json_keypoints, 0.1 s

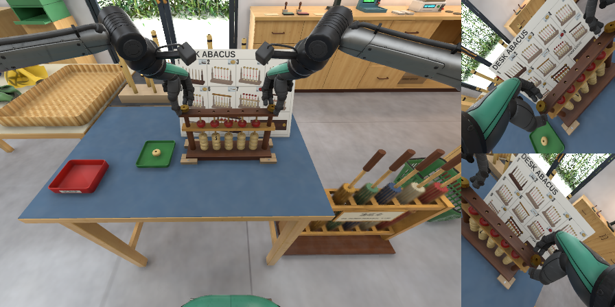R 597 -116 193, 0 0 -100, 96 27 0, 36, tips 15 21 124, 24 72 126, 6 72 125, -10 40 65, -22 40 58. L 595 134 193, -1 0 -100, -96 28 1, 36, tips 14 -22 124, 23 -72 126, 6 -72 126, -10 -40 64, -22 -39 59. Base. Camera 159 0 473, 67 0 -74, 0 -100 0
{"right": {"points": [597.7, -116.0, 313.0, 570.7, -123.2, 193.1, 624.2, -108.4, 193.0], "thumb": [14.6, 21.4, 124.5], "index": [23.8, 72.0, 125.9], "middle": [6.3, 71.9, 125.5], "ring": [-9.7, 39.9, 64.9], "little": [-21.8, 39.7, 58.0]}, "left": {"points": [596.5, 133.7, 312.6, 568.5, 141.7, 192.9, 622.1, 126.4, 192.3], "thumb": [14.5, -21.6, 123.9], "index": [23.3, -72.3, 125.6], "middle": [6.0, -72.5, 125.6], "ring": [-10.0, -40.3, 64.0], "little": [-21.6, -39.3, 58.9]}, "base": [0.0, 0.0, 0.000]}

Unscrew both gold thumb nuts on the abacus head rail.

{"right": {"points": [599.1, -114.2, 313.6, 571.1, -110.1, 193.7, 626.2, -119.8, 193.5], "thumb": [14.9, 21.1, 124.4], "index": [24.6, 72.7, 125.9], "middle": [6.3, 71.3, 125.4], "ring": [-9.7, 39.9, 66.3], "little": [-21.8, 39.8, 59.2]}, "left": {"points": [596.9, 135.4, 313.2, 575.5, 153.4, 193.2, 617.9, 116.5, 193.2], "thumb": [14.6, -21.7, 123.9], "index": [23.6, -72.6, 124.9], "middle": [6.0, -72.5, 124.9], "ring": [-10.0, -40.3, 66.0], "little": [-20.7, -39.4, 59.2]}, "base": [0.1, -0.1, 0.000]}
